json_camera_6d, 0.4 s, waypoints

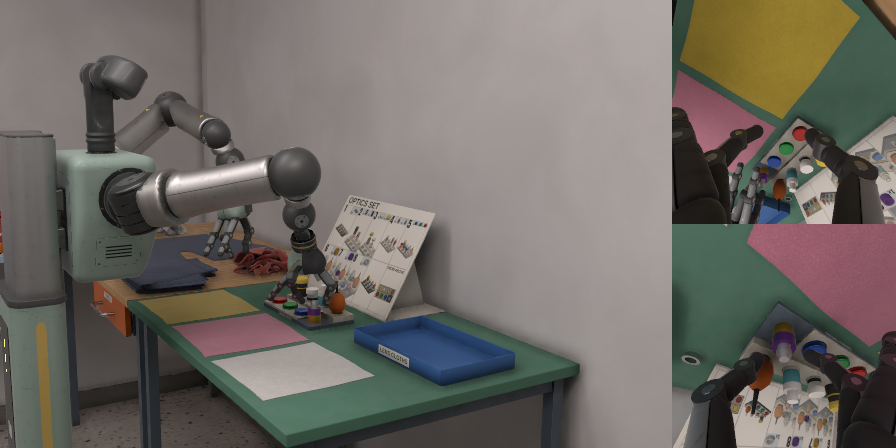R -55 182 1878, 13 87 47, -94 -4 33, 45, tips 0 -32 145, 23 102 129, 0 31 147, -23 101 130. L -258 69 2036, 7 99 13, 50 -15 86, 48, tips 0 33 145, 23 -102 129, 0 -32 147, -23 -103 129. Base. Camera 566, 0 -99 -17
{"right": {"position": [-0.055, 0.182, 1.878], "rotation": [-0.311, 0.486, -0.817, -0.942, -0.042, 0.333], "gripper": 0.045, "thumb": [0.000, -0.032, 0.145], "index": [0.023, 0.102, 0.129], "middle": [0.000, 0.031, 0.147], "ring": [-0.023, 0.101, 0.130]}, "left": {"position": [-0.258, 0.069, 2.036], "rotation": [-0.865, -0.002, 0.502, 0.497, -0.146, 0.856], "gripper": 0.048, "thumb": [0.000, 0.033, 0.145], "index": [0.023, -0.102, 0.129], "middle": [0.000, -0.032, 0.147], "ring": [-0.023, -0.103, 0.129]}, "base": [0.000, 0.000, 0.000]}

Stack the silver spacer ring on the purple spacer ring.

{"right": {"position": [-0.034, 0.155, 1.858], "rotation": [-0.241, 0.456, -0.857, -0.965, -0.021, 0.260], "gripper": 0.045, "thumb": [0.000, -0.033, 0.145], "index": [0.023, 0.103, 0.129], "middle": [0.000, 0.030, 0.147], "ring": [-0.023, 0.103, 0.129]}, "left": {"position": [-0.258, 0.069, 2.036], "rotation": [-0.865, -0.001, 0.502, 0.497, -0.146, 0.856], "gripper": 0.047, "thumb": [0.000, 0.034, 0.145], "index": [0.023, -0.103, 0.129], "middle": [0.000, -0.032, 0.147], "ring": [-0.023, -0.103, 0.129]}, "base": [0.000, 0.000, 0.000]}
